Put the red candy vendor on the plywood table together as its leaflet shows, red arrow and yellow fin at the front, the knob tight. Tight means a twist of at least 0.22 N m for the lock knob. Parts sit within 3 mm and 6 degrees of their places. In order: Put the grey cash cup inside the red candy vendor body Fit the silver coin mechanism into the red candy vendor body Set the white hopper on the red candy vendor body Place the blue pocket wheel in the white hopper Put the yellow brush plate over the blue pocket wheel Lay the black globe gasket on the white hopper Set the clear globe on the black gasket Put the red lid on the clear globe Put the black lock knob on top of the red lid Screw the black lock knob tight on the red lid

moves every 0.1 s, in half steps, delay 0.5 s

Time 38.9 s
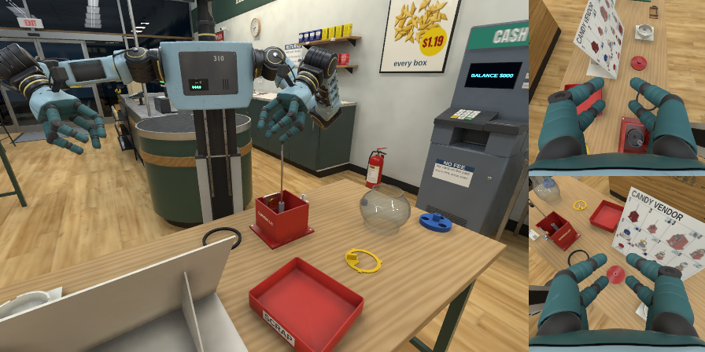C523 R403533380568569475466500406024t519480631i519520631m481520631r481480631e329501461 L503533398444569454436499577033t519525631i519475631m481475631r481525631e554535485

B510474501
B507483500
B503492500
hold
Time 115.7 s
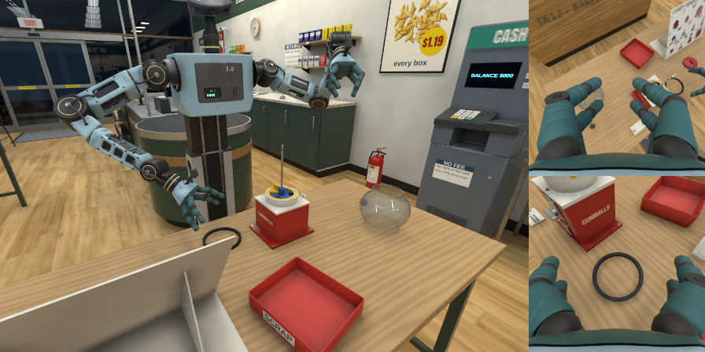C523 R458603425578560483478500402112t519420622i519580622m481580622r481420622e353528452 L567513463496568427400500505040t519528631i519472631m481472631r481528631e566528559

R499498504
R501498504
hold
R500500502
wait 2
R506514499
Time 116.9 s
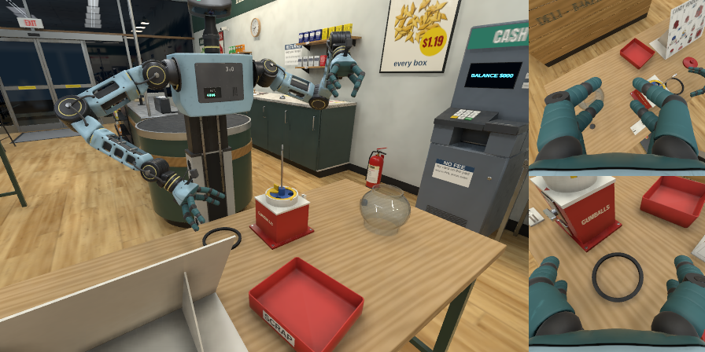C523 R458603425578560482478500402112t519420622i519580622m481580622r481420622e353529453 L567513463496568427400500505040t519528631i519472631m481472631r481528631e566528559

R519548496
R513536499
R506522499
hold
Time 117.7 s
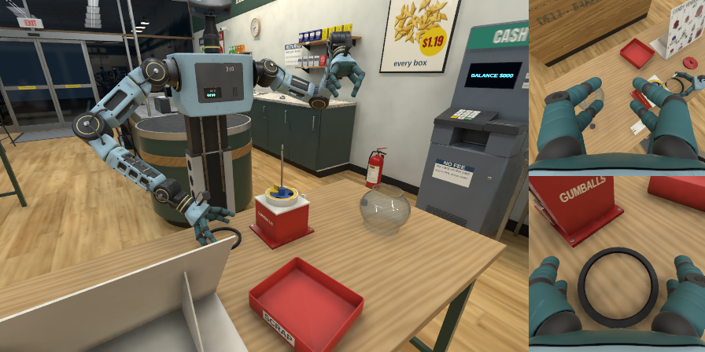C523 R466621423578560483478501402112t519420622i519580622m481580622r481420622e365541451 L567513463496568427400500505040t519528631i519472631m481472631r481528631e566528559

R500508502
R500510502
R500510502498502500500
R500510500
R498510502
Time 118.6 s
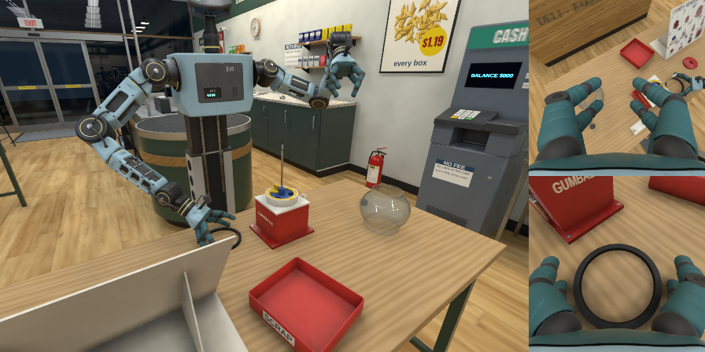C523 R466624423578560482478500403112t519420622i519580622m481580622r481420622e366543451 L567513463496568427400500505040t519528631i519472631m481472631r481528631e566528559

hold
hold
R500496500t500506504i500494504m500493505r500507505
R500494500i500495503m500496502r500505503
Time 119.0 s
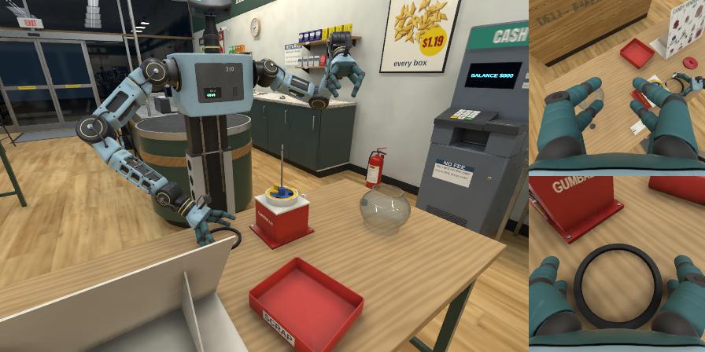C523 R466624423578560482478500403112t519420622i519580622m481580622r481420622e366544451 L567514463496568427400500505040t519528631i519472631m481472631r481528631e566528559

Ri500492504m500489505r500509505
Rt500510504i500483507m500480508r500518507
Rt500516506i500474509m500471509r500527509
Rt500515505i500477507m500474507r500525507
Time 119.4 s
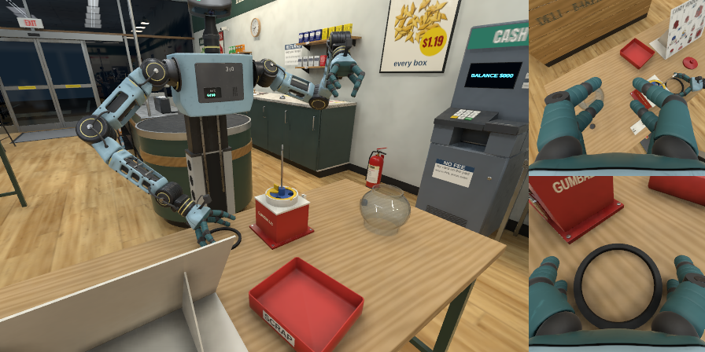C523 R466624423578560482478500403112t519420622i519580622m481580623r481420622e366544451 L567513463496568427400500505040t519528631i519472631m481472631r481528631e566528559

Rt500498501i500506499m500499502r500502502
R500500502t500493499m500499502r500502502
Rm500498502
Ri500506498m500496502r500504503
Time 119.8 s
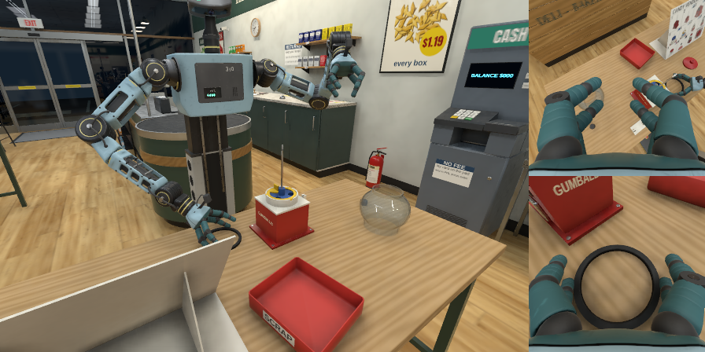C523 R466623423578560482478500403112t519430628i519567629m481570628r481430628e366543451 L567513463496568427400500505040t519528631i519472631m481472631r481528631e566528559

Rr500505503
R500498502m500495502
R500478502r500506503
R502452502m500494503r500507503
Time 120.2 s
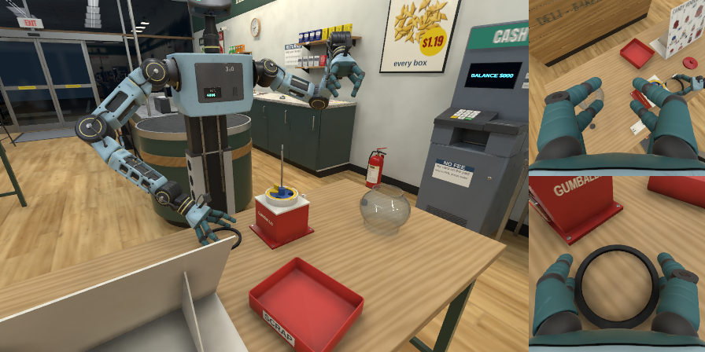C523 R466623423578560482478500403112t519433630i519564631m481571629r481429628e366543451 L567513463496568427400500505040t519528631i519472631m481472631r481528631e566528559

R509418504500498500500
R519394506500496500500m500493503r500507502
R527380508500492500500
R528376511500492500500r500507502
R530374511500492500500m500492503
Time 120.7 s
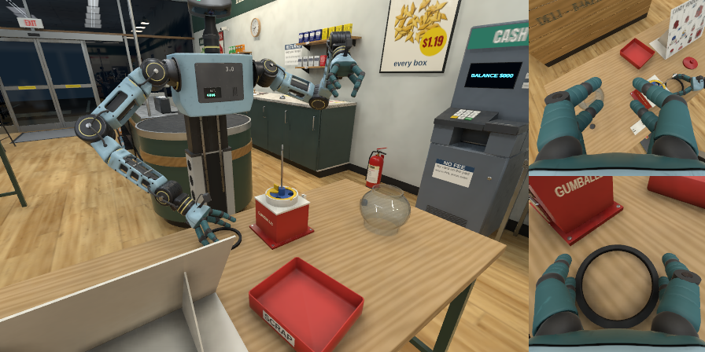C523 R466622423578560482478500403112t519432630i519568630m481570629r481430630e365543451 L567514463496568427400500505040t519528631i519472631m481472631r481528631e566528559

R530372511500492498500r500508503
R530372511500490498500m500492503
R530372511500490500500m500491503
R530374511500492500500r500509504e511466472
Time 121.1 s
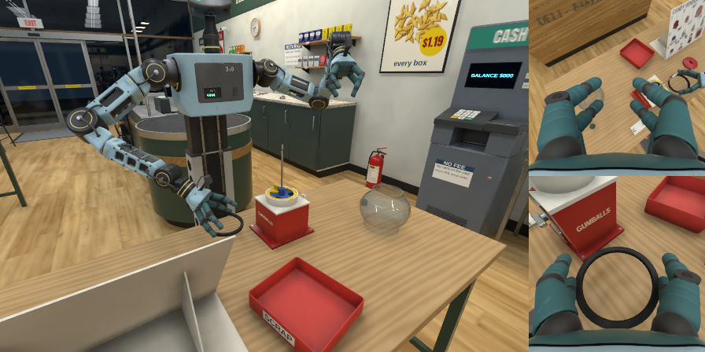C523 R469605424578560484479500402112t519432630i519568630m481570629r481430630e360537451 L567513463496568427400500505040t519528631i519472631m481472631r481528631e566528559

R532374512500492500500
R536376512500492498500m500491503r500510504
R540378513500490498500
R548380515500492498500m500490503r500511504
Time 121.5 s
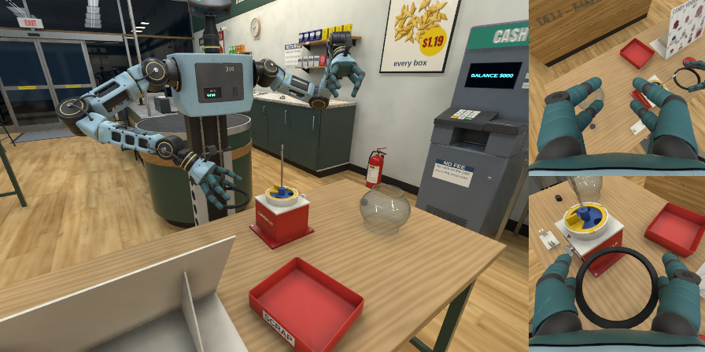C523 R475582425579561487484500401112t519432630i519568630m481570630r481430629e359529446 L567513463496568427400500505040t519528631i519472631m481472631r481528631e566528559

R556384517500492500500
R563388519498492500500
R571400522498492500500r500512504
R586434528500490498500m500489504e612506460
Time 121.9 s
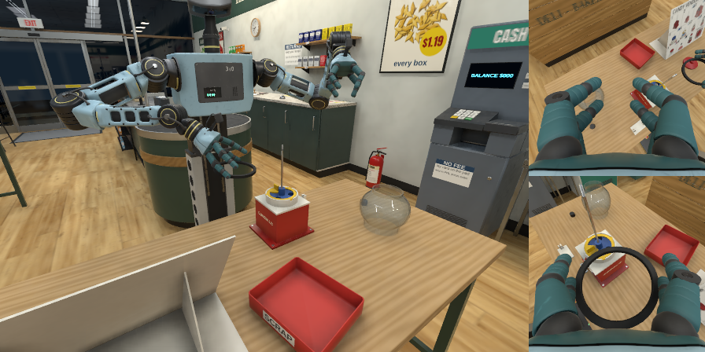C523 R482556427579561492490500401112t519432630i519568630m481569629r481430629e363524440 L567513463496568427400500505040t519528631i519472631m481472631r481528631e566528559

R598478531500490498500
R600530529500490498500
R588566526498492498500r500512504
R561592520m500488505
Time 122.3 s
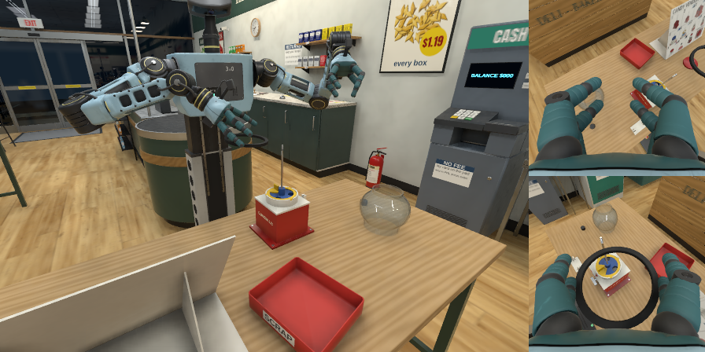C523 R491538430579561496494500400112t519432630i519568630m481569629r481430630e374526434 L567513463497568427400500505040t519528631i519472631m481472631r481528631e566528559

R532604513498498498500m500487505
R511610507
R500612502m500486505r500512504e484536523
R496612501500500500500r500513504
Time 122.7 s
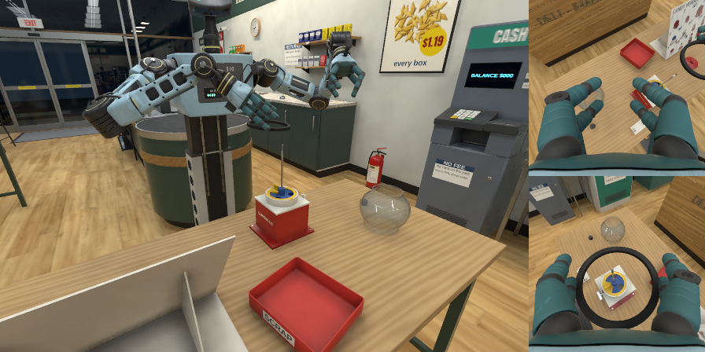C523 R508531435579561501501501400112t519432630i519568630m481570629r481431630e395528428 L567514463496568427400500505040t519528631i519472631m481472631r481528631e566528559

R494612501m500486505
R496610501
R496606501m500485505
R496588501
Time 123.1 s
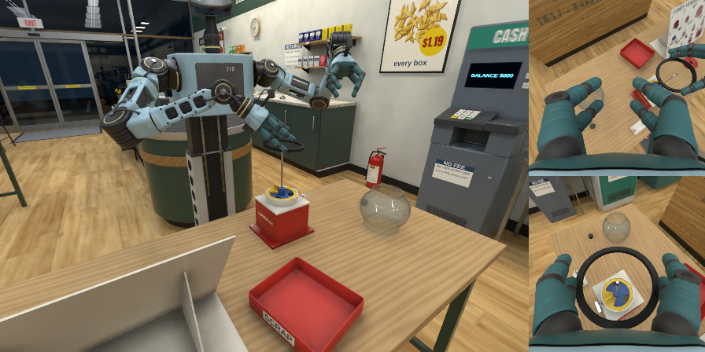C523 R518551437580560503503500400112t519432630i519568630m481570629r481431630e399538433 L567513463496568427400500505040t519528631i519472631m481472631r481528631e566528560

R495566503r500514504
R498540502m500484505
R498518502
R498506502
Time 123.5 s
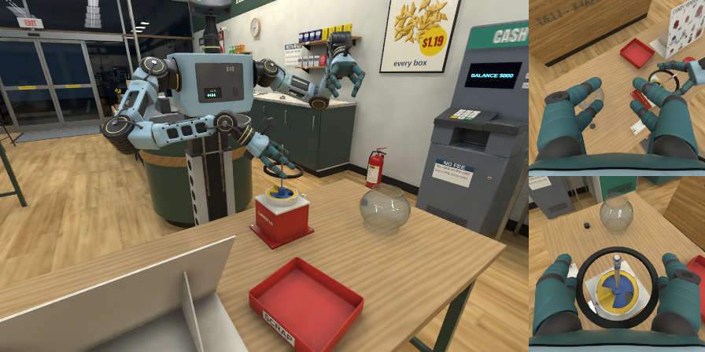C523 R517572437580561503504500400112t519432630i519568630m481570629r481431630e397544437 L567514463496568427400500505040t519528631i519472631m481472631r481528631e566528559

Rm500484505
Rr500515505
Rm500484505
hold
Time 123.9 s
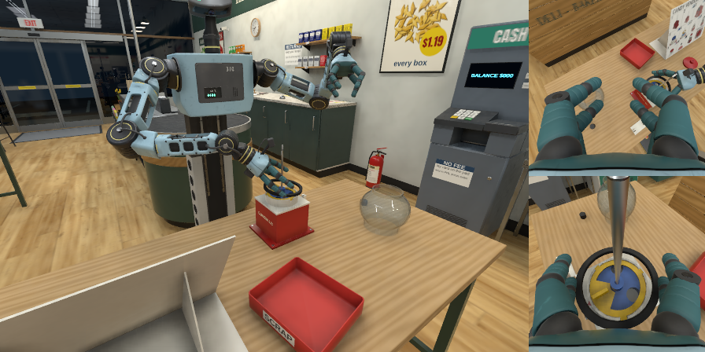C523 R517583437580560503504500400112t519432630i519568630m481569629r481431629e397547440 L567513463496568427400500505040t519528631i519472631m481472631r481528631e566528559

Rr500516506
Rm500483505
R496498499
Rr500517506
hold
Rr500518506
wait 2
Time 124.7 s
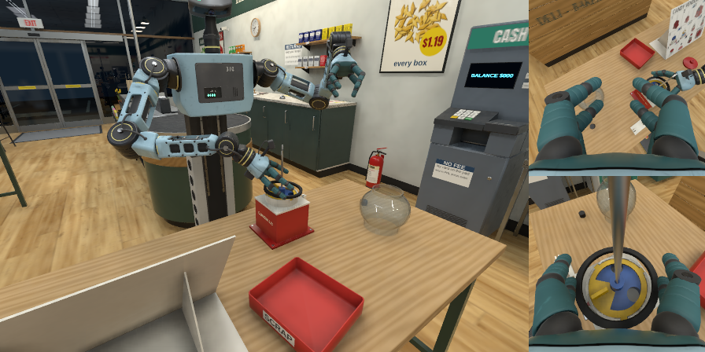C523 R517584437580561503503500400112t519432630i519568630m481569630r481430629e397547440 L567514463496568427400500505040t519528631i519472631m481472631r481528631e566528559

R494502501499500494500r500519505
R492504500500500490500m500483506
R490506500501500488500
R490506498501500488500m500482506
hold
Rm500481506
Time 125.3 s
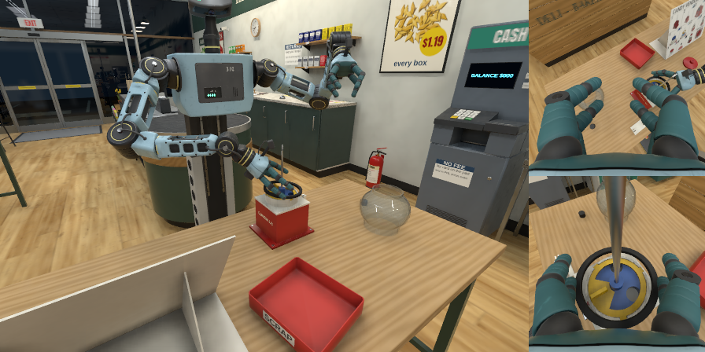C523 R517584437580560503503500400112t519432630i519568630m481568630r481430630e397547440 L567514463496568427400500505040t519528631i519472631m481472631r481528631e566528559

hold
Rm500480506r500518506
hold
hold
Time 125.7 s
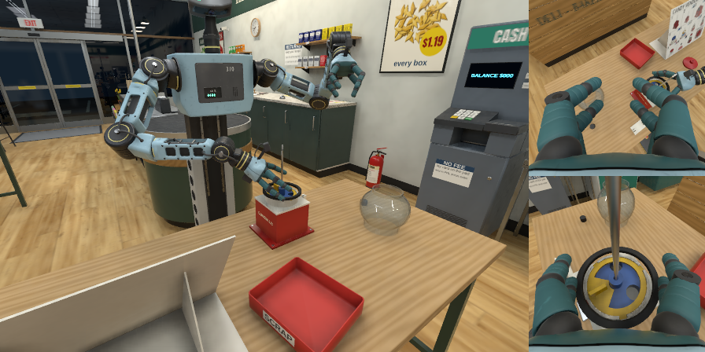C523 R516585437584555503503500400112t519432630i519568630m481570630r481432630e394548441 L567513463496568427400500505040t519528631i519472631m481472631r481528631e566528559

R498502502m500480506
R498508502
R498510502m500479505
R498510502r500519505
R498510502
R498512502
R498512502r500521506
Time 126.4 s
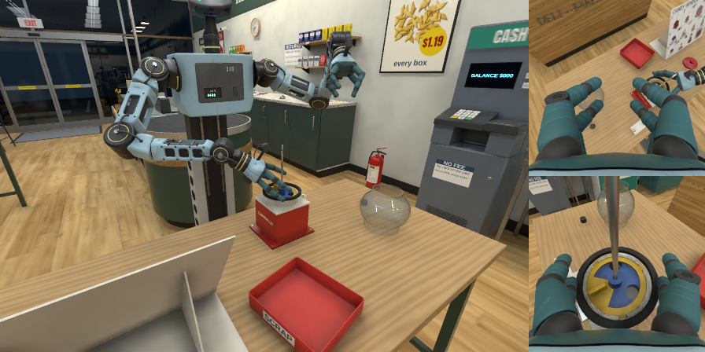C523 R516585437584554503503500400112t519432630i519568630m481569630r481431630e393548441 L567513463496568427400500505040t519528631i519472631m481472631r481528631e566528559

R498512502m500480506
R498510502
R498510502
R498510502r500522506e503498497
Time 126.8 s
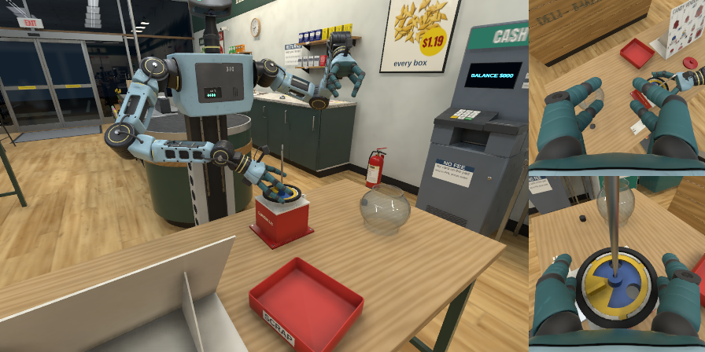C523 R516587437584554503503500400112t519432630i519568630m481568630r481431629e393548442 L567513463496568427400500505040t519528631i519472631m481472631r481528631e566528559

R498510502e503498497
R498510502500500498500e502498498
R498510502r500522506
Rm500479506
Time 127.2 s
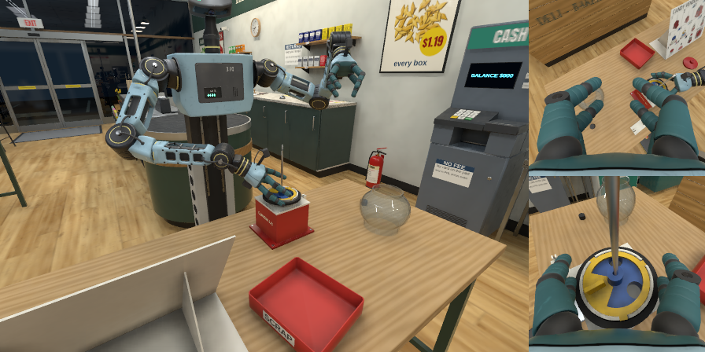C523 R516590437584554503503500400112t519432630i519568630m481568630r481431629e394549442 L567513463496568427400500505040t519528631i519472631m481472631r481528631e566528559

hold
Rr500523506
hold
R498498502
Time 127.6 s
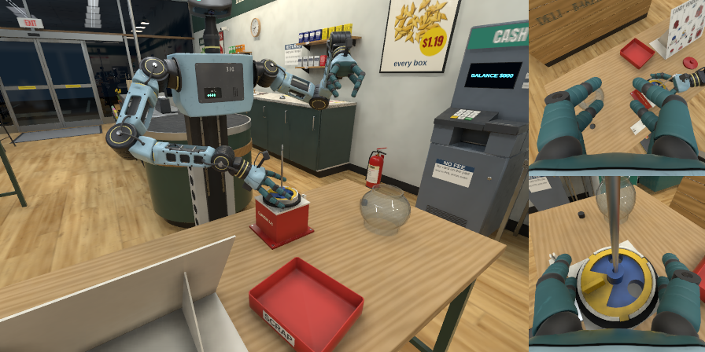C523 R516592437584554503503500400112t519432630i519568630m481569630r481431630e394549442 L567514463496568427400500505040t519528631i519472631m481472631r481528631e566528559

Rm500478506
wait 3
Rr500523507
R498500500t500495497i500505497m500483505r500517505
Rt500489493i500511493m500492501r500509501
Rm500494501r500507501
Rm500496500r500505500
R498498502m500497500r500503500
Rm500499499r500502499
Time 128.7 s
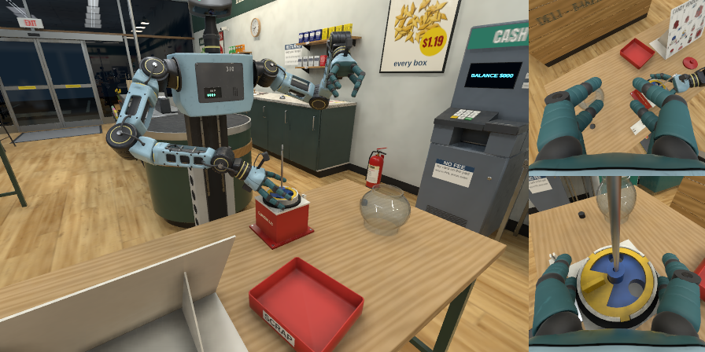C523 R516592437585553503504500400112t519432630i519568630m481569630r481431630e394549442 L567513463496568427400500505040t519528631i519472631m481472631r481528631e566528559

Rm500500499r500500499
Rm500502499r500498499
Rm500503499r500497499
Rm500505498r500495498
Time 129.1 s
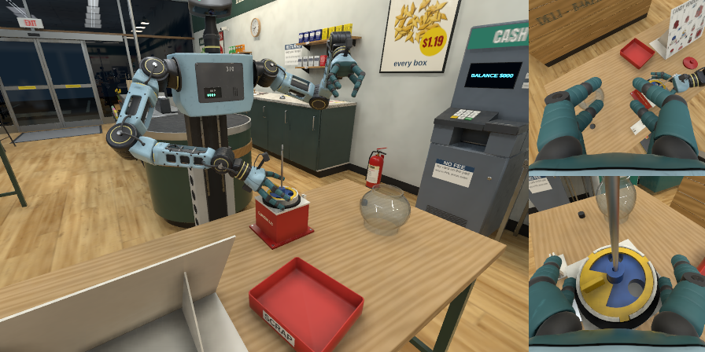C523 R516592437585553503504500400112t519422624i519578624m481570628r481431628e394549442 L567514463496568427400500505040t519528631i519472631m481472631r481528631e566528560

Rm500506497r500493497
Rm500505498
Rm500504498r500496498
hold
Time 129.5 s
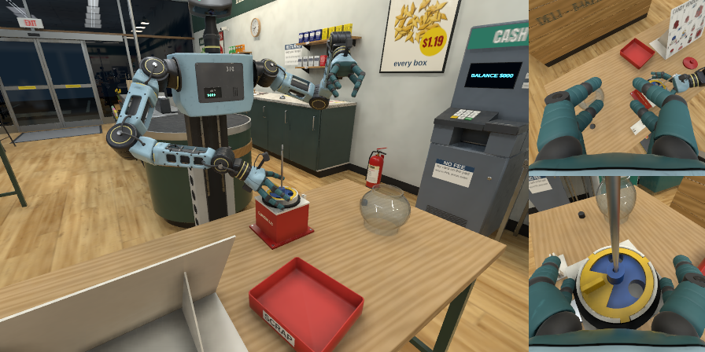C523 R516592437585553503503500400112t519421623i519579623m481571626r481429626e394549442 L567513463496568427400500505040t519528631i519472631m481472631r481528631e566528560

hold
R487478501r500499500 L507516497500496500500t500511500i500489500m500489500r500511500
R475454500 L517536489502490500500t500523500i500477500m500477500r500523500
R461434501 L531560482502482500500t500532500i500467500m500467500r500533500
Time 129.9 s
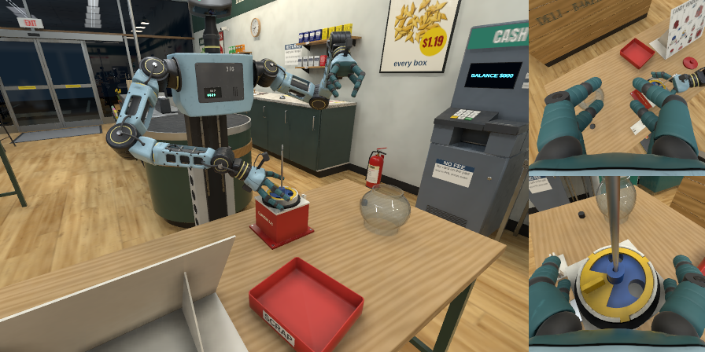C523 R516592437585553503503500400112t519421623i519579623m481577624r481423624e394549442 L567514463496568427400500505040t519528631i519472631m481472631r481528631e566528560

R449422500 L540578478502476498500t500526500i500472500m500472500r500528500
R431420498 L547588476504472499500m500482499
R417418495502500500500 L549594474504472499500r500508499
R416414483501500504500 L549594472504472499500e484532490
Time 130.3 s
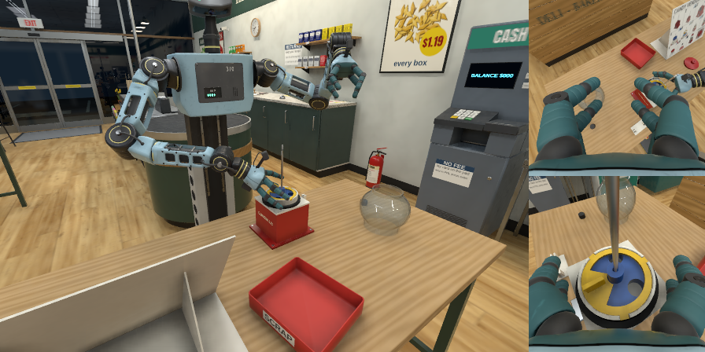C523 R515590437585553503503500400112t519421623i519579623m481579623r481421623e393548442 L569515463497568427400500504051t519534631i519467631m481467631r481533631e566528560

R423408468501498506500 L549596472502470498500e481536483
R437404451500498510500 L549596472502470498500
R451400437499498512500 L551598473504470501500
R461398429499498514500 L553596473504470501500
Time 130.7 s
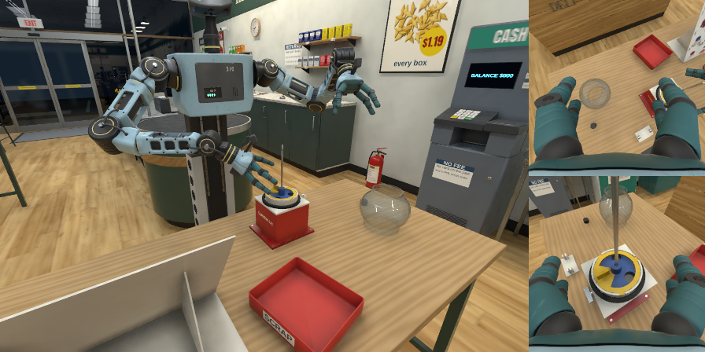C523 R505577436585553503503500400112t519421623i519579623m481579623r481421623e384543440 L577530459507570429401499489112t519564631i519436631m481436632r481563632e564532562

R464398426499498514500 L551594473504470499500
R463400428501498515500 L549592472502472498500
R465404430501500515500 L547588476502474498500
R470420444499500512500 L537570480502478500500e480522461
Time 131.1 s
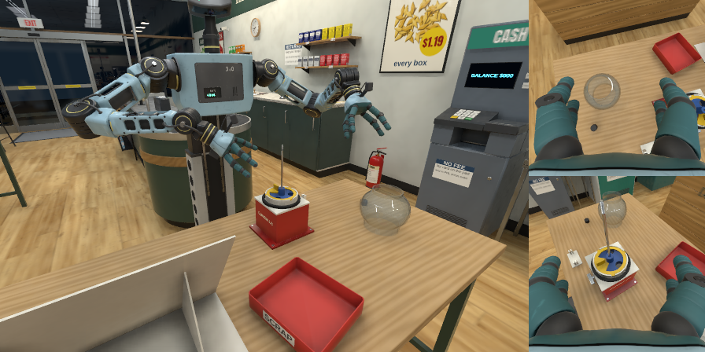C523 R491560430582557503503500400112t519421623i519579623m481579623r481421623e371530438 L586547453519572433404499472112t519565631i519435631m481435631r481565631e561537559

R478440460500500508500 L525548487502484500500e483518467
R487464476 L514526493500490498500
R494482490500500502500 L506512499
R497492497
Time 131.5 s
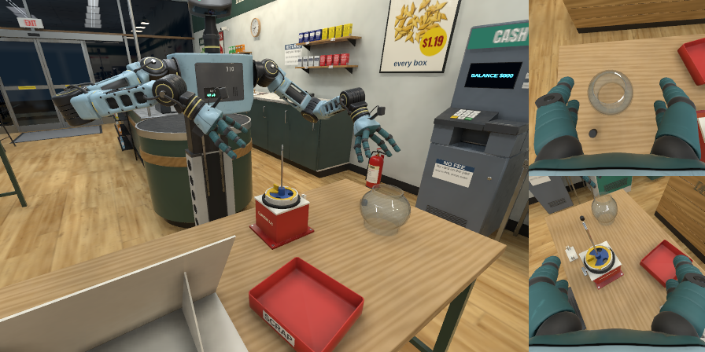C523 R484543416576565503504500400112t519421623i519579623m481579623r481421623e369520434 L596565448530574439411499455112t519565631i519435631m481435631r481565631e558542554

L500500502
hold
hold
hold
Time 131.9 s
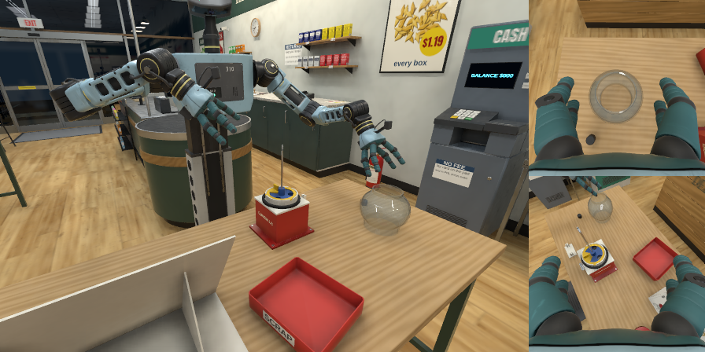C523 R481533409573568503504501400112t519421623i519579623m481579623r481421623e371517432 L601574445535574443415500447112t519565631i519435631m481435631r481565631e556545548

hold
hold
R501500504 L502498502
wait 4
L504518493
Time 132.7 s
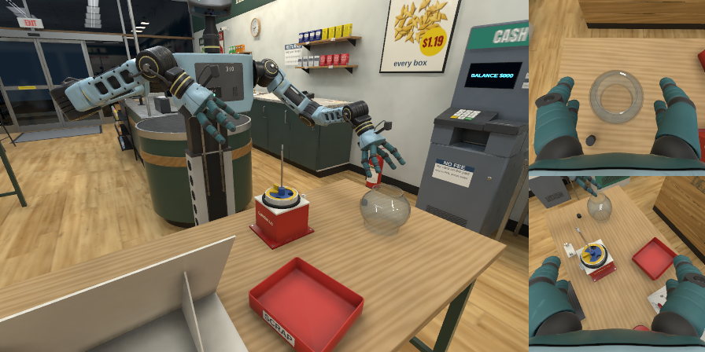C523 R481532409573568503504500400112t519421623i519579623m481579623r481421623e371516432 L601574445536574443415500447112t519565631i519435631m481435631r481565631e555546548

L510538482
L516558475500500502500
L516566473
L513562478
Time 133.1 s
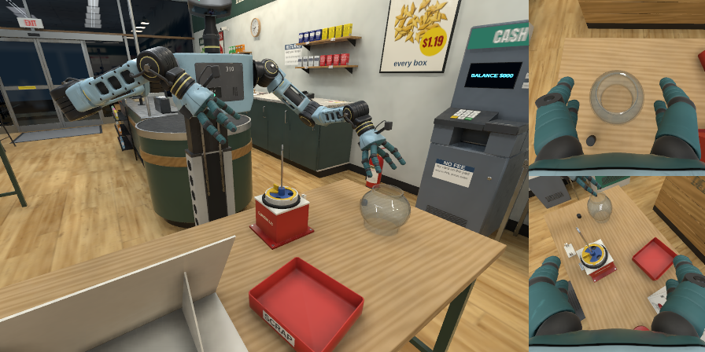C523 R481532409573568503504500400112t519421623i519579623m481579623r481421623e372516432 L602574445536574443415500447112t519565631i519435631m481435631r481565631e555545548

L507548485
L502528492
L500512498
hold
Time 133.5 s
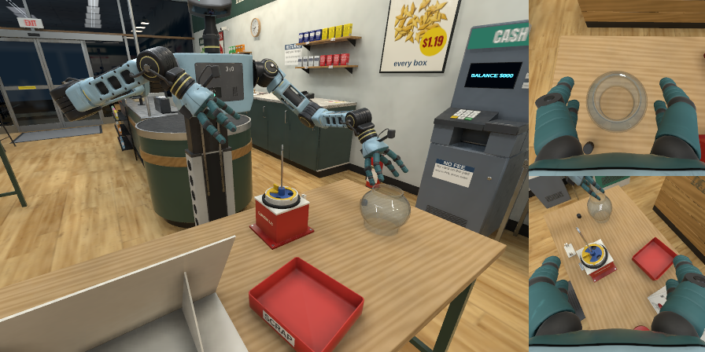C523 R481532409573568503504500400112t519421623i519579623m481579623r481421623e372516432 L604582442535575443415500447112t519565631i519435631m481435631r481565631e554546544

hold
L500500502
hold
hold
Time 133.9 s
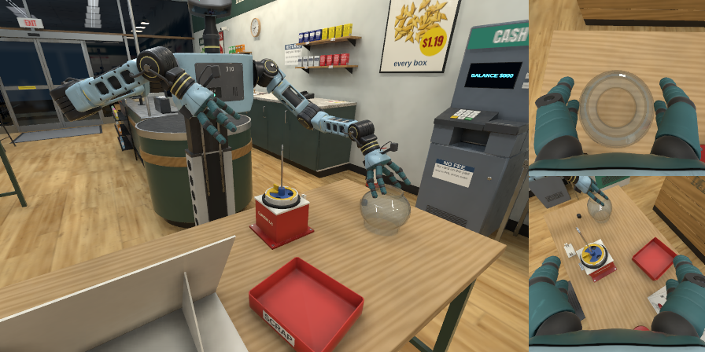C523 R481532409573568503504500400112t519421623i519579623m481579623r481421623e371516432 L606590439535574443415499447112t519565631i519435631m481435631r481565631e553547539

Lt500495500i500506500m500505500r500494500
Lt500489500i500512500m500512500r500488500
Lt500489500i500511500r500488500
Lt500489499i500511499m500511499r500489499
Lt500489500i500510500m500510500r500498500
Lt500489500i500511500m500498500r500502500
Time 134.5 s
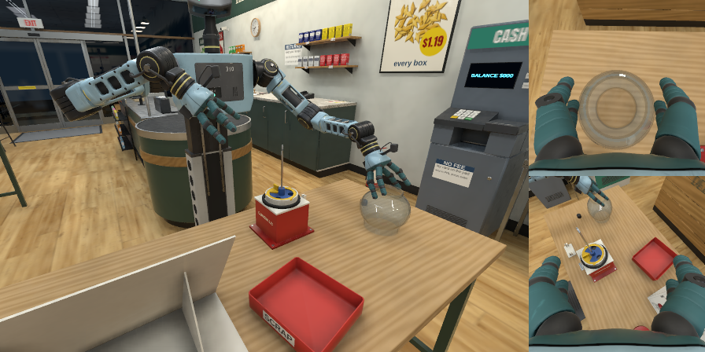C523 R481532409573568503504500400112t519421623i519579623m481579623r481421623e371516432 L606590439535574443415500447111t519564631i519436631m481436631r481564631e552547539

Lt500489500i500512500
Lt500499500i500504500m500508501r500490501
Lt500493500i500513500m500523501r500477501
Lt500487498i500522497m500533498r500467498
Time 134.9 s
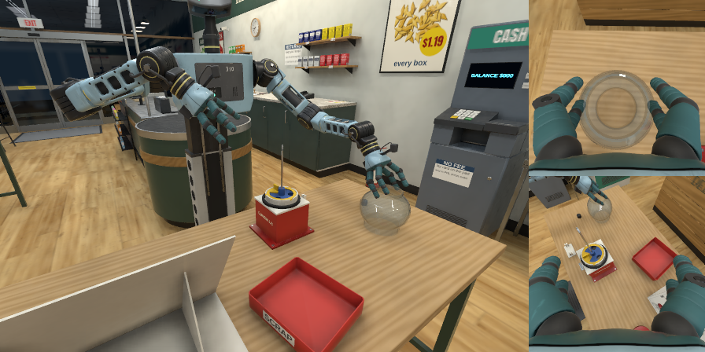C523 R481532409573568503504500400112t519421623i519579623m481579623r481421623e371516432 L606590439535574443415500447085t519550631i519449631m481446631r481554631e552547539

Lt500485498i500523496m500534497r500465498
Li500515497
Lt500509501i500486501m500515500r500483500
Lm500518500r500480500
